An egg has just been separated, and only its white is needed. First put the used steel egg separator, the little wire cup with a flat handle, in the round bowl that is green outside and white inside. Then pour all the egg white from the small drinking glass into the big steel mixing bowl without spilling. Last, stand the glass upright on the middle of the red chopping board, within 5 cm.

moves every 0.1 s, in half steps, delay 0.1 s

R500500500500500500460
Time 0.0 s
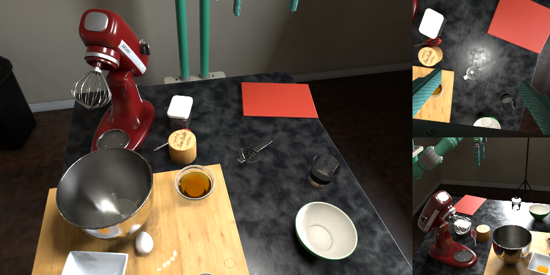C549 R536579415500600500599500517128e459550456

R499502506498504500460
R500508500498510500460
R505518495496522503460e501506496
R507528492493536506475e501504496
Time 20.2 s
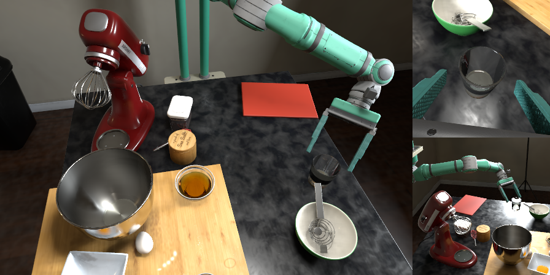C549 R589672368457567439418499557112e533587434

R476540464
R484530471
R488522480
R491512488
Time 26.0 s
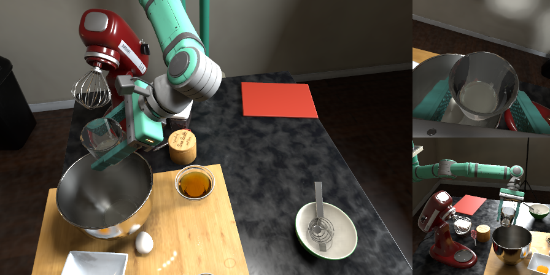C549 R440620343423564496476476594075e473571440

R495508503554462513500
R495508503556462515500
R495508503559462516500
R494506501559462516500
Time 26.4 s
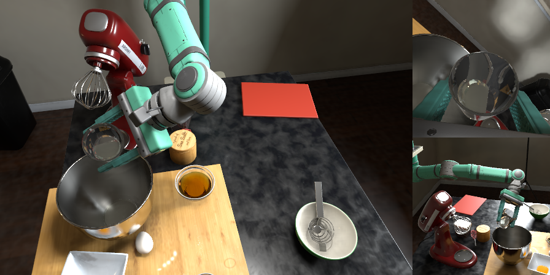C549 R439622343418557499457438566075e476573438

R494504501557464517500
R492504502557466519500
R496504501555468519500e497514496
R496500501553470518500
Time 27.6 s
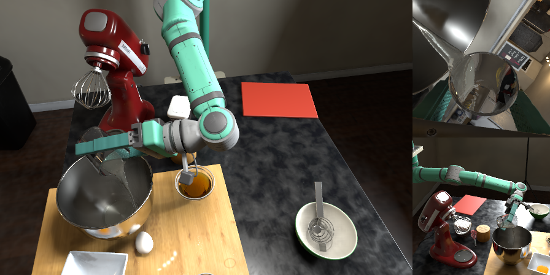C549 R436621341402522499482417447075e483585433

R501494485545490521500e525532491
R501492487543492522500e519534492
R500494490539494519500e515532493
R502496491531496514500
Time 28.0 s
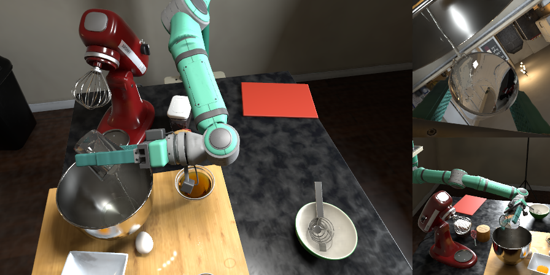C549 R436620338400508498496437423075e488592432

R501498494520498510500
R499498496512500508500
hold
R500498498502498502500
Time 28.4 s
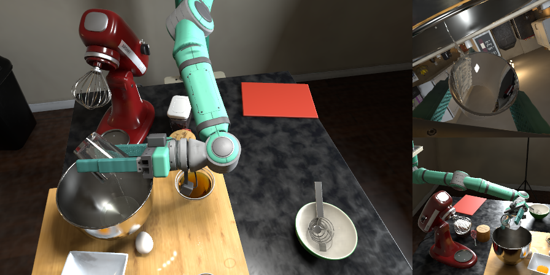C549 R436620337400503498500445416075e490594431

hold
hold
hold
hold
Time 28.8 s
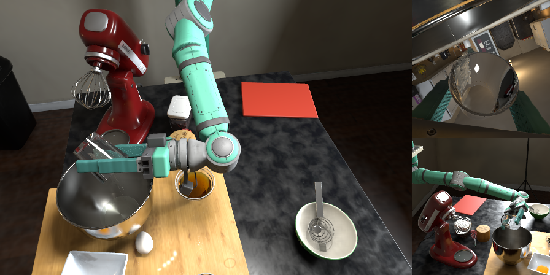C549 R436620337400503497501446416075e489594431

hold
hold
hold
hold
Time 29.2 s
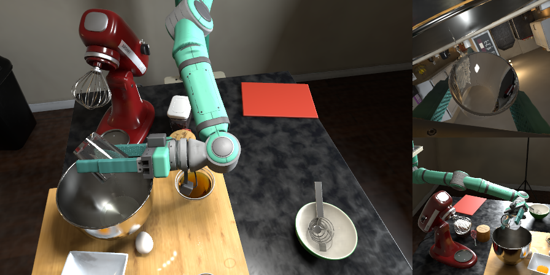C549 R436620337400503497501446416075e489594431

hold
hold
hold
hold
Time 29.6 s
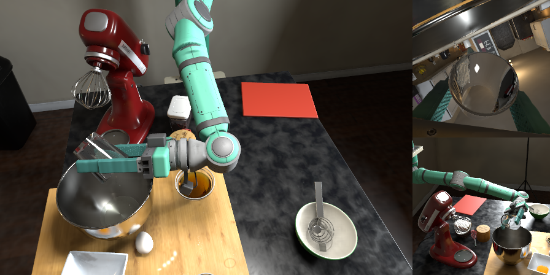C549 R436620337400503497501446416075e489594431

hold
hold
hold
hold
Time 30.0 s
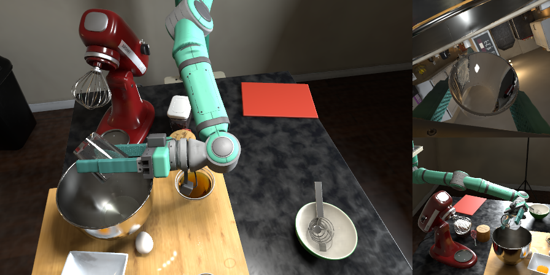C549 R436620337400503497501446416075e489594431

hold
hold
hold
hold
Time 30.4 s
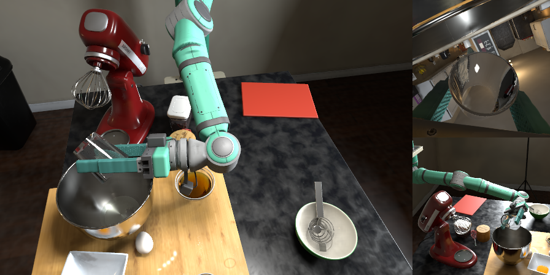C549 R436620337400503497501446416075e489594431

hold
hold
hold
hold
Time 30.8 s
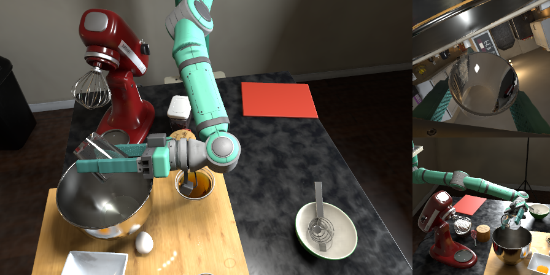C549 R436620337400503497501446416075e489594431

hold
hold
hold
hold
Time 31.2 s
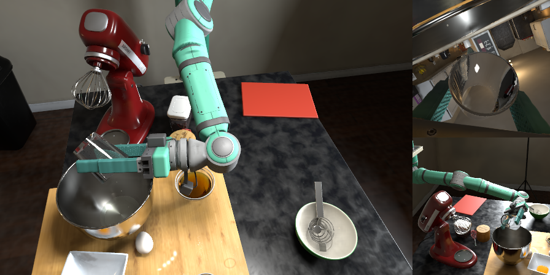C549 R436620337400503497501446416075e489594431

hold
hold
hold
hold
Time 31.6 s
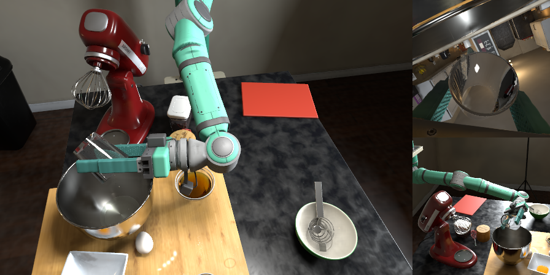C549 R436620337400503497501446416075e489594431

hold
hold
hold
hold
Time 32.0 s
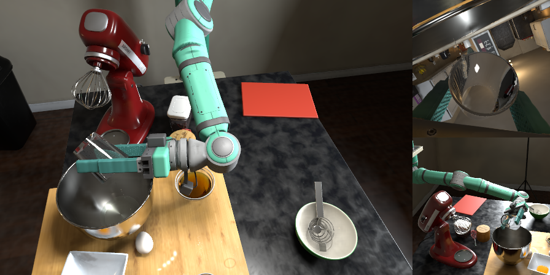C549 R436620337400503497501446416075e489594431

hold
hold
hold
hold
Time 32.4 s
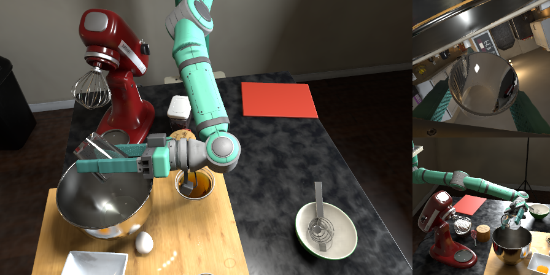C549 R436620337400503497501446416075e489594431

hold
hold
hold
hold
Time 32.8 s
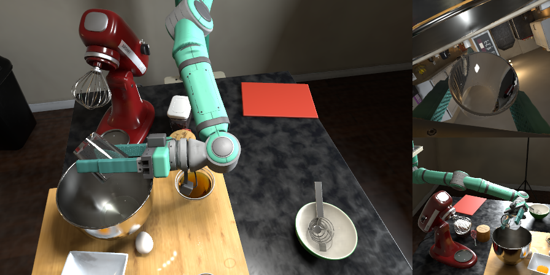C549 R436620337400503497501446416075e489594431

hold
hold
hold
hold
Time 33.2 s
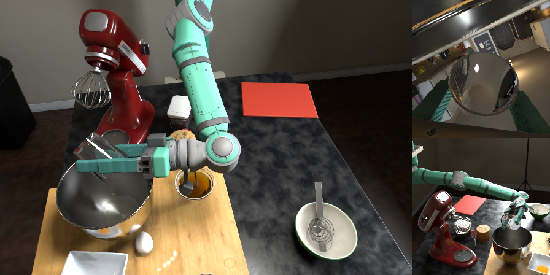C549 R436620337400503497501446416075e489594431

hold
hold
hold
hold
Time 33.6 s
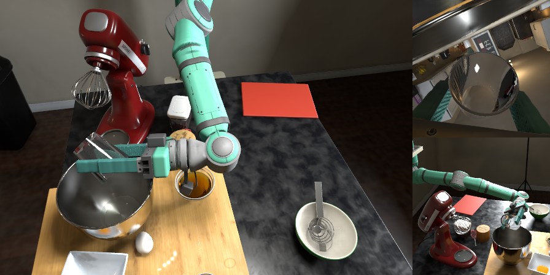C549 R436620337400503497501446416075e489594431

hold
hold
hold
hold
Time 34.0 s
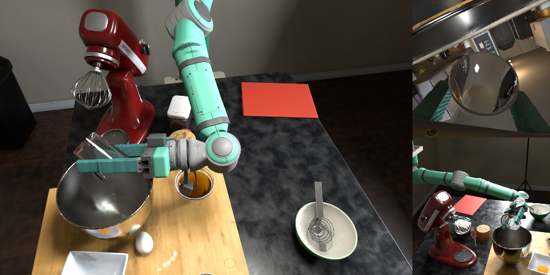C549 R436620337400503497501446416075e489594431

hold
hold
hold
hold
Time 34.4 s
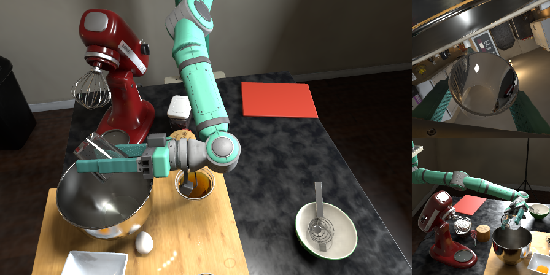C549 R436620337400503497501446416075e489594431

hold
hold
hold
hold
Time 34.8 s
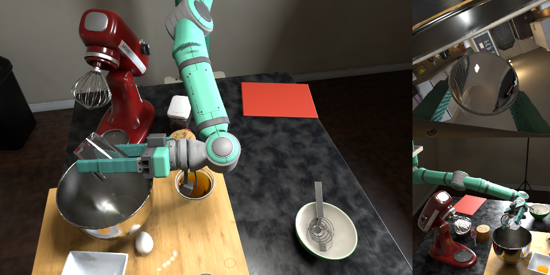C549 R436620337400503497501446416075e489594431

hold
hold
R500500502493502497500
R501500506486502493500
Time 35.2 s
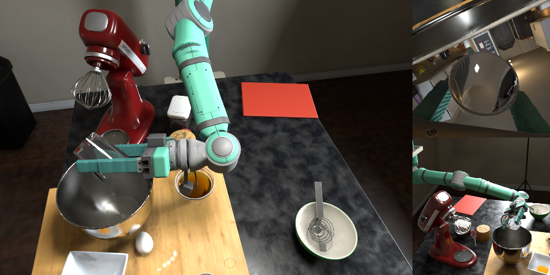C549 R436620337400503498500444417075e489594431

R500500508475502487500
R499502513463504481500
R499506516450508476500
R499506516441512473500
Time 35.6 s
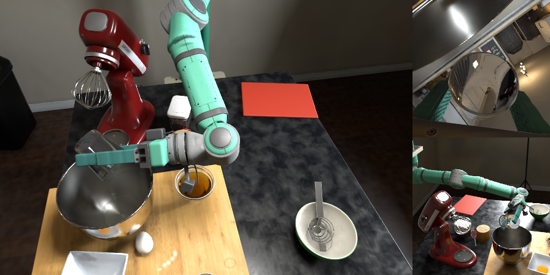C549 R436621340401515498489425435075e484588433

R499504516437516472500
R503508516435518471500
R510506520437518472500
R520504527439518474500
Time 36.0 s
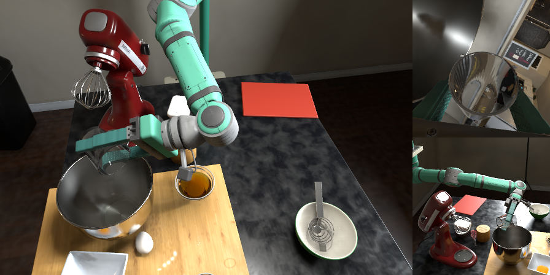C549 R437622343406534498467408479075e475582436

R538504537444514475500
R553502548448510478500
R572504561453506479500e432472535
R587502572455504481500e440474535
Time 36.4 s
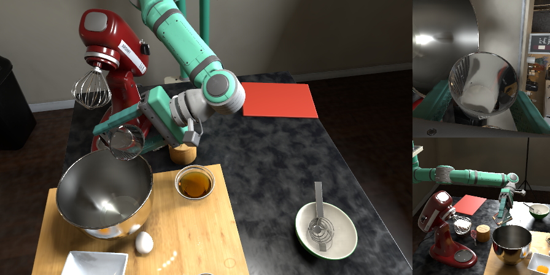C549 R449623353412547488452414518075e461575443

R592502577459502480500e460458535
R596502578461502480500e471460528
R596502580463502477500e481468524
R596504580464504475500e490464520
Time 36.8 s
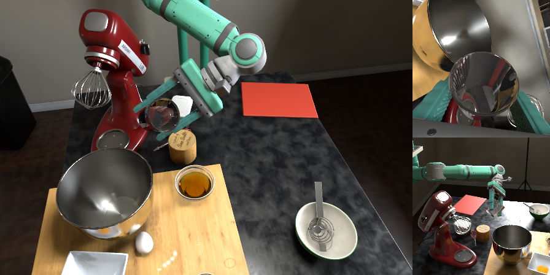C549 R469623369420553472440432543075e454567450

R597506582468504474500e495476513
R596512580470504474500e499490504
R596522578470506472500e509482504
R596530576471506469500e516490497
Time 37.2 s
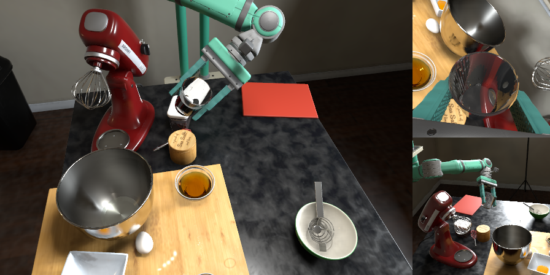C549 R490626386430559460431458559075e454562452

R596538576475504470500e516512487
R593546575477504470500e529500484
R595550574480502472500e541500479
R594550576484500475500e543518471
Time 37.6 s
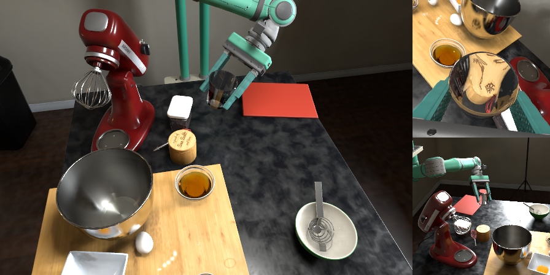C549 R510634401442564449426486566075e459562449

R593552575489494478500e550530463
R593550575492490483500e572502471
R594550576496484491500e588494471
R594548576499478494500e595514466
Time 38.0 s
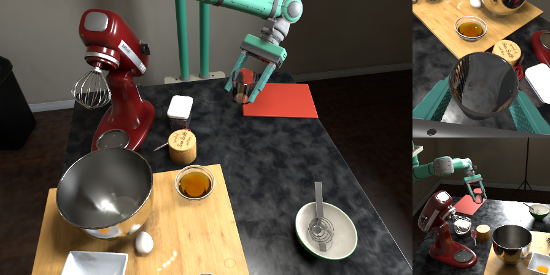C549 R530645417454566441421500561075e474564442

R591550575502476498500e599532463
R591548575502476500500
R593548575502474500500e625512482
R591548575502474500500e633502493
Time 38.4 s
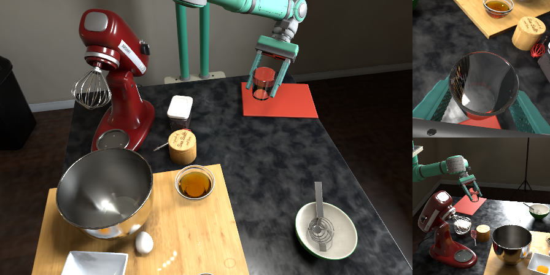C549 R550656433467567433411501545075e497570435

R587548574502474500500e628522496
R579550567502476500500
R565552556502482500500e601538503
R552552542500486500500e593514513
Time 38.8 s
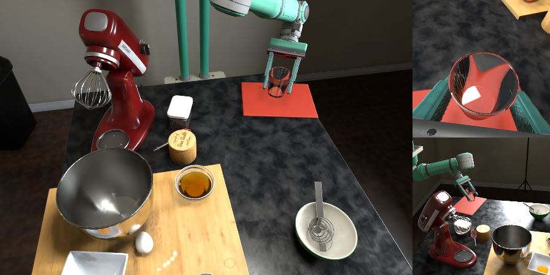C549 R567666447478567429405500530075e523576435

R532548526500490500500e566510513
R517544513e536522505
R505534505e514524497
R502524502
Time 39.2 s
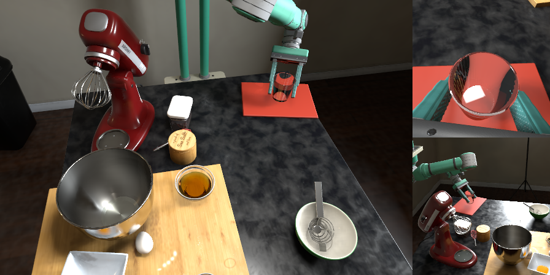C549 R572676450481567428403500526075e534580436

R500512500
R500506500
hold
hold
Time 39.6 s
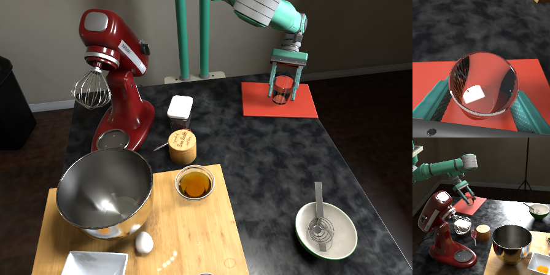C549 R572678450481567428403500526075e534582436

hold
hold
hold
R500500500500500500531
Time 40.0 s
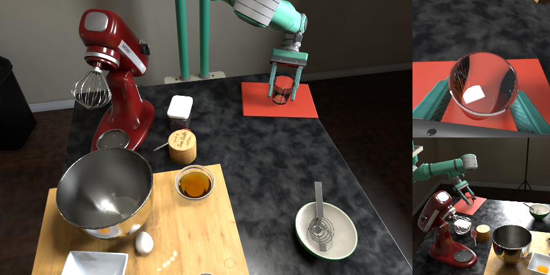C549 R572678450481567428403500526075e534582436

hold
hold
hold
R500496502502500500500
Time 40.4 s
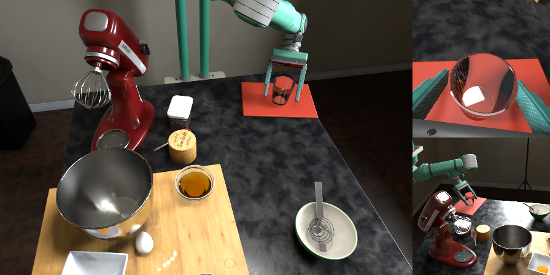C549 R572678450481567428403500526106e534582436

R501488504504500499500
R502472510506500499500
R503454516510498498500
R504436522516498497500
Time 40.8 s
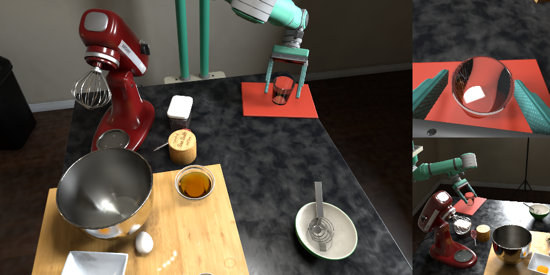C549 R573672453482570431403500525106e531577436

R506420527522500496500
R506414529523500495500
R506418527523500495500
R504434522520500496500
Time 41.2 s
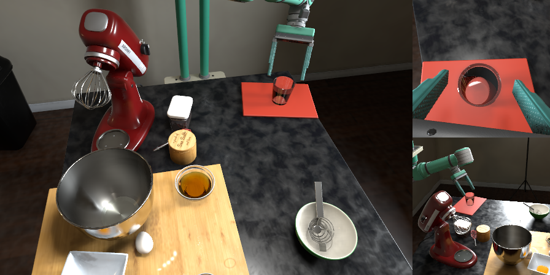C549 R574655459486581443403500524106e517564438

R505454513514502497500
R504474507508502498500
hold
hold
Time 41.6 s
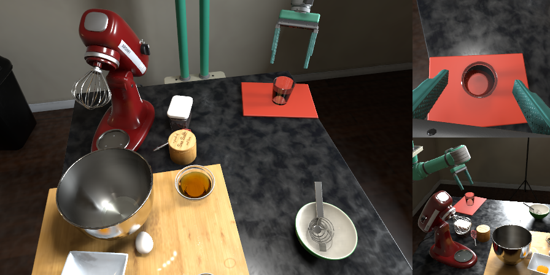C549 R575648461487585449403500525106e512561439

hold
hold
hold
hold
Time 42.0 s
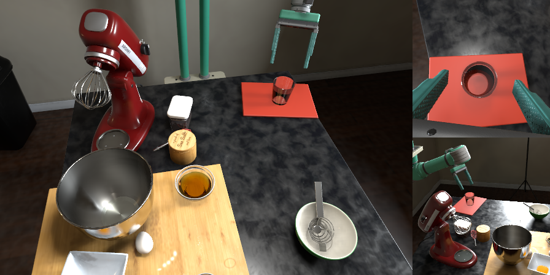C549 R575648461487585449403500525106e512561439

hold
hold
hold
hold
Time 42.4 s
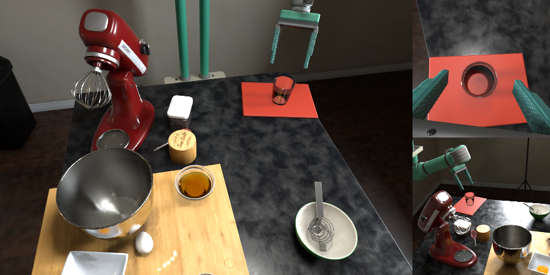C549 R575648461487585449403500525106e512561439

hold
hold
hold
hold
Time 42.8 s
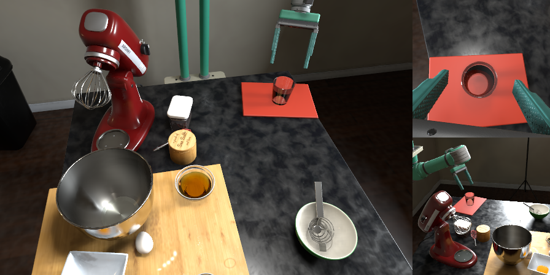C549 R575648461487585449403500525106e512561438

hold
hold
hold
hold
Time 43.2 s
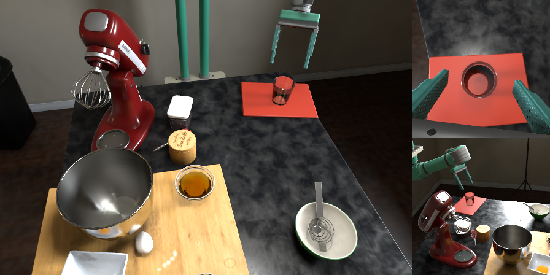C549 R575648461487585449403500525106e512561438

done
